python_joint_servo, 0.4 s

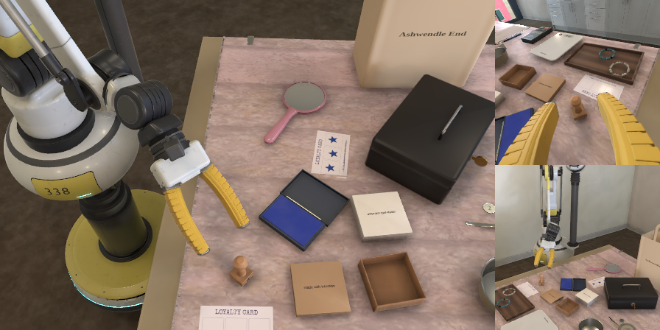R joints -48 14 152 -25 39 -151, 450 365 100, 71 40 -57, 50 -87 2, 63. Torso joints 115. Camera 789 372 739, -60 7 -79, 14 99 -2
arm.servo_j([-0.838, 0.244, 2.660, -0.431, 0.681, -2.628])
arm.gripper.move(0.063)
torso.move(0.115)

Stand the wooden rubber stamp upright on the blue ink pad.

arm.servo_j([-0.835, 0.265, 2.668, -0.376, 0.694, -2.668])
arm.gripper.move(0.062)
